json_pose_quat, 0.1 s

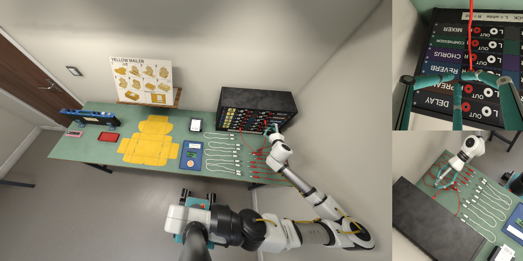R 639 -448 1070, 86 -17 -49, 33 90 28, 14, tips 0 -14 199, 12 7 200, -12 7 199. Base. Camera 72 0 1862, 50 9 -86, 16 -99 -1
{"arm": {"position": [0.639, -0.448, 1.070], "rotation": [0.506, 0.221, 0.833, 0.032], "gripper": 0.014, "thumb": [0.000, -0.014, 0.199], "index": [0.012, 0.007, 0.200], "middle": [-0.012, 0.007, 0.199]}, "base": [0.000, 0.000, 0.000]}

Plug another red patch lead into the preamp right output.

{"arm": {"position": [0.624, -0.471, 1.041], "rotation": [0.354, 0.134, 0.925, -0.040], "gripper": 0.015}}
